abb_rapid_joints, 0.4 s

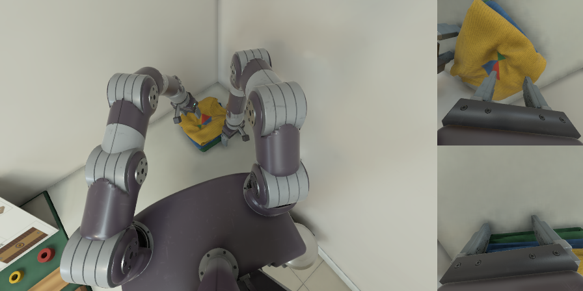R joints 10 45 50 78 -1 8 -30, 392 -251 17, -1 0 -100, -34 94 0, 88. L joints -28 74 -9 76 21 30 -30, 526 -105 113, 7 -24 -97, 66 74 -14, 57. Torso joints 817. Base. Camera 0 -24 871, 40 -16 -90, -37 -93 0
T_ROB_R: MoveAbsJ [10.5,44.8,49.9,77.7,-0.9,7.9,-29.8], vmax, fine, tool0;
T_ROB_R: g_MoveTo 87.9;
T_ROB_L: MoveAbsJ [-28.0,74.0,-9.0,76.2,21.2,30.1,-30.2], vmax, fine, tool0;
T_ROB_L: g_MoveTo 56.9;
Set_torso [817.1];
Set_base [0.0,0.0,0.0];

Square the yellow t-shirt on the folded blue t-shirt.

T_ROB_R: MoveAbsJ [10.5,44.9,49.9,77.7,-0.8,7.8,-29.9], vmax, fine, tool0;
T_ROB_L: MoveAbsJ [-25.5,75.5,-9.7,72.6,22.1,32.4,-15.8], vmax, fine, tool0;
Set_base [0.1,-0.1,0.0];
